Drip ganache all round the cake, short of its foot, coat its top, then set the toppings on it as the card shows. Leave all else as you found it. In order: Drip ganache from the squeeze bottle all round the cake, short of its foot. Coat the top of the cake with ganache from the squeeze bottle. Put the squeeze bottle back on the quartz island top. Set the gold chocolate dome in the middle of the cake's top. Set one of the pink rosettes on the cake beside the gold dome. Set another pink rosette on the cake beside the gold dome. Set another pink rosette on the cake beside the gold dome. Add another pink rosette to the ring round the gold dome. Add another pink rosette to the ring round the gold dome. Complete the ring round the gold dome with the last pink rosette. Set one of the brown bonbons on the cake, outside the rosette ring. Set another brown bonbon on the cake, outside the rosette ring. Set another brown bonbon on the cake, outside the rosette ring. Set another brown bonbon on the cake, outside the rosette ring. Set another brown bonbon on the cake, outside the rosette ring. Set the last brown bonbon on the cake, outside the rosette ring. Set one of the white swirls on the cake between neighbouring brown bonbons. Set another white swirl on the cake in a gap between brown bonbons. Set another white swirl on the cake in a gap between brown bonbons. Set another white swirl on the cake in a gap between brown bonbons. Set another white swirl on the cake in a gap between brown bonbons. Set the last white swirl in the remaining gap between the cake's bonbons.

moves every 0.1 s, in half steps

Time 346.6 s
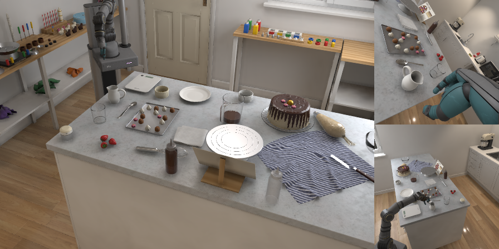C535 R375731758500600500517500401017t513519604i513560606m505537562e367688861

B525441548
B527438551
B528435553
B529433554
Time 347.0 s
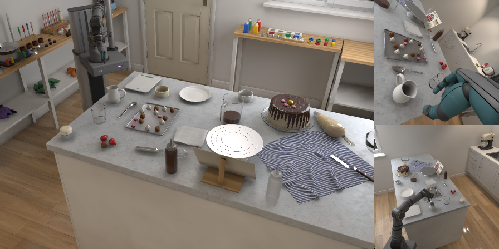C535 R378731741500600500531500405017t513519604i513560606m505537562e355688842

B530432555
B531432556
B531432556
B530432556
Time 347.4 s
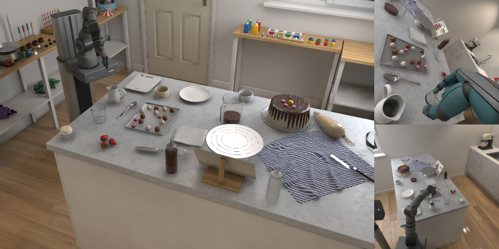C535 R385731724500600500547500412017t513519604i513560606m505537562e345688820

B529433555
B529434554
B528436552
B527439550
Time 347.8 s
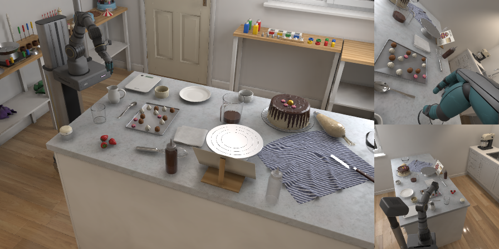C535 R393731708500600500560500420017t513519604i513560606m505537562e339688796

B525442547
B523445544
B521449541
B520453538
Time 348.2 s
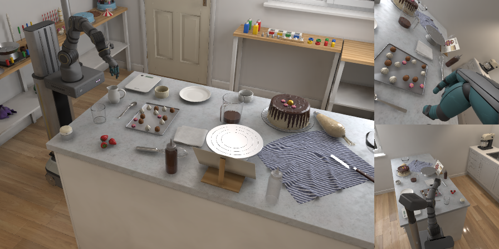C535 R402731696500600500570500429017t513519604i513560606m505537562e336688777

B518458534
B515463530
B513469525
B511475521
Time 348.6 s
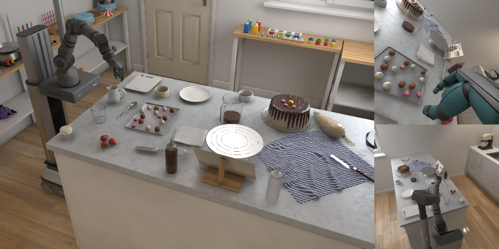C535 R409731689500600500576500436017t513519604i513560606m505537562e336688763

B508480516
B505486511
B503492506
hold
